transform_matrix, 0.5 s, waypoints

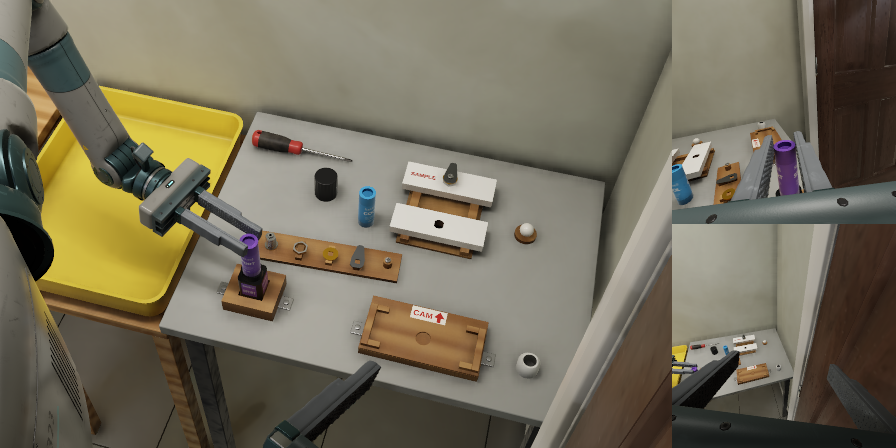R 429 -177 664, 64 56 -52, 62 -78 -9, 128. L 357 402 166, 69 -71 -13, -71 -70 4, 29. Base. Camera 287 -406 1260, 16 58 -80, 97 -25 1
right matrix: 0.461 0.618 0.637 0.429 0.267 -0.781 0.565 -0.177 0.847 -0.090 -0.525 0.664; gripper: 0.128
left matrix: 0.119 -0.714 0.690 0.357 -0.063 -0.699 -0.712 0.402 0.991 0.041 -0.128 0.166; gripper: 0.029
base: 0.000 0.000 0.000

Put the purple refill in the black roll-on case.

right matrix: 0.460 0.618 0.637 0.429 0.266 -0.781 0.565 -0.177 0.847 -0.090 -0.524 0.664
left matrix: 0.118 -0.713 0.691 0.358 -0.063 -0.699 -0.712 0.402 0.991 0.041 -0.128 0.112; gripper: 0.026
